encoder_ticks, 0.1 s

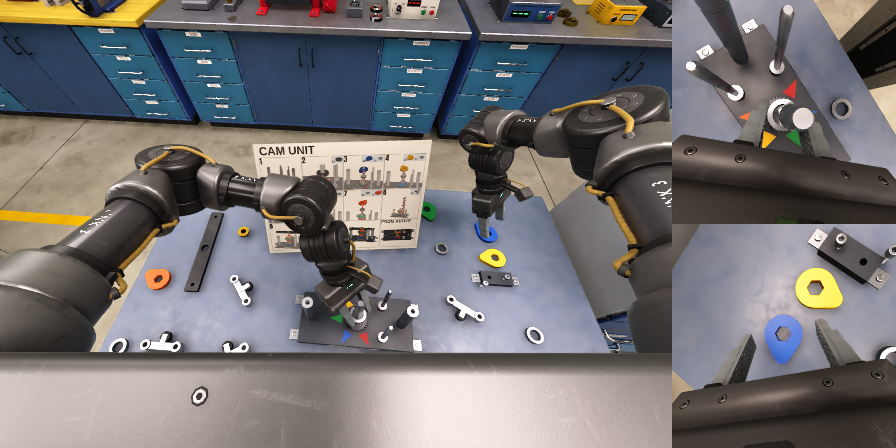R joints 86 24 -131 58 -81 14 80, 515 -441 905, -36 -34 -87, -69 73 0, 74. L joints 69 7 -97 113 -64 -4 -129, 265 -49 931, -40 -33 -86, -64 77 0, 37. Torso joints 841. Base. Head 0 57. Camera 120 0 1523, 54 0 -84, 0 -100 0
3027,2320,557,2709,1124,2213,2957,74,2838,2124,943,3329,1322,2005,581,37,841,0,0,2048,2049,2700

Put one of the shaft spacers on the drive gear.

3026,2320,557,2709,1124,2213,2956,74,2802,2125,917,3284,1342,1981,526,25,841,0,0,2048,2050,2700
